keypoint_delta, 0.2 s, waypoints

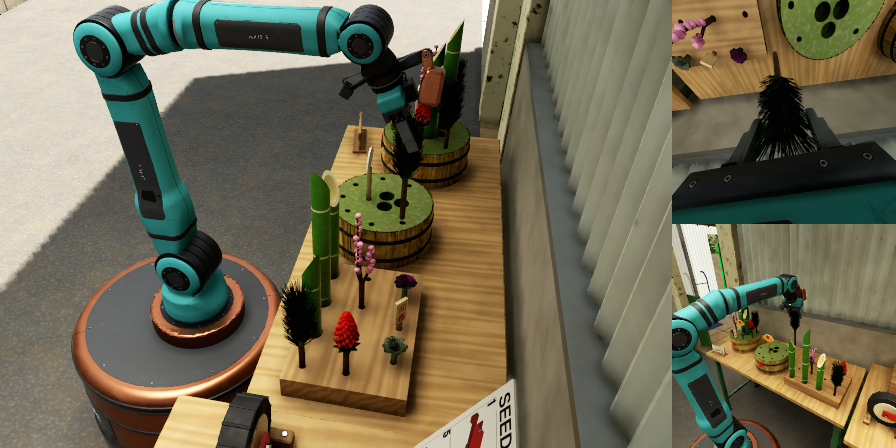R 148 590 1029, 42 91 -4, 8 1 100, 59. Camera 971, 0 62 79, 100 0 0

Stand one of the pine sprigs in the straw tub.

R509523554500501504501500495
